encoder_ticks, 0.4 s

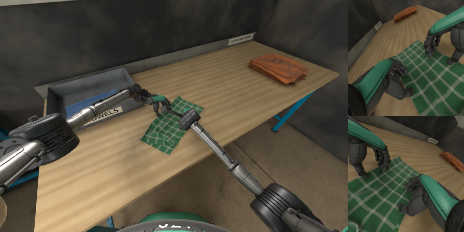R joints 24 10 -39 91 -10 -72 67, 542 -46 29, 14 16 -98, 93 -36 7, 45, tips 15 17 124, 21 77 125, 4 77 125, -13 78 121, -28 79 110. L joints 63 20 -72 46 98 -43 -35, 617 57 28, -10 -20 -98, -70 71 -7, 46, tips 15 -17 125, 21 -77 125, 4 -78 125, -13 -78 122, -27 -80 109. Torso joints 314. Base. Head 0 45. Camera 107 0 568, 67 0 -74, 0 -100 0
2327,2163,1601,3084,1931,1230,2805,45,15,17,124,21,77,125,4,77,125,-13,78,121,-28,79,110,2767,2270,1231,2576,3164,1553,1655,46,15,-17,125,21,-77,125,4,-78,125,-13,-78,122,-27,-80,109,314,0,0,2048,2049,2557

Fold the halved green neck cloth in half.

2326,2164,1602,3081,1931,1234,2805,45,15,17,124,21,77,125,4,77,125,-13,77,121,-28,79,110,2766,2268,1231,2572,3164,1554,1652,46,15,-17,124,21,-76,125,4,-78,125,-13,-78,122,-27,-80,109,314,0,0,2048,2048,2557
